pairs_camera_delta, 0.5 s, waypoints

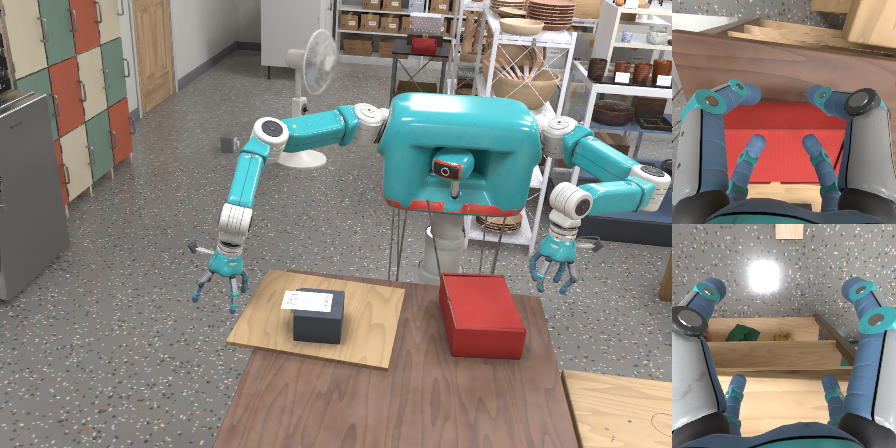R -287 172 1622, -25 85 47, 78 -11 61, 118, tips 0 -66 123, 66 0 123, 0 66 123, -66 0 123. L 504 139 1545, -8 89 45, 69 37 -62, 55, tips 0 34 123, 34 0 123, 0 -34 123, -34 0 123. Base. Camera 940, 4 -89 -45

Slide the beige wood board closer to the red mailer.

R: position x=+14 y=+27 z=+9 grip=+1 thumb thumb_x=+0 thumb_y=+0 thumb_z=+0 index index_x=+0 index_y=+0 index_z=+0 middle middle_x=+0 middle_y=+1 middle_z=+0 ring ring_x=-1 ring_y=+0 ring_z=+0 | L: position x=+0 y=+0 z=+0 grip=+1 index index_x=+0 index_y=+0 index_z=+0 middle middle_x=+0 middle_y=+0 middle_z=+0 ring ring_x=+0 ring_y=+0 ring_z=+0 | base forward=+0 left=+0 turn_left=+0.0
